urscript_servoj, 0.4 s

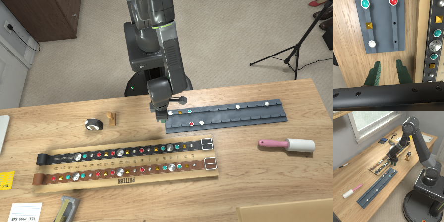R joints -5 42 102 -1 36 -77, 489 -27 91, 0 -1 -100, 99 -12 0, 33. Torso joints 450. Base. Camera 870 -47 928, -43 5 -90, 21 98 -5
servoj([-0.0925, 0.7312, 1.7741, -0.0089, 0.6357, -1.3500])
rq_move(178)
set_torso([0.450])
set_base([0.000, 0.000, 0.0000])

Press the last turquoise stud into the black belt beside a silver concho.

servoj([-0.3289, 0.7345, 1.8130, 0.0011, 0.5943, -1.1220])
set_base([0.000, 0.000, 0.0001])
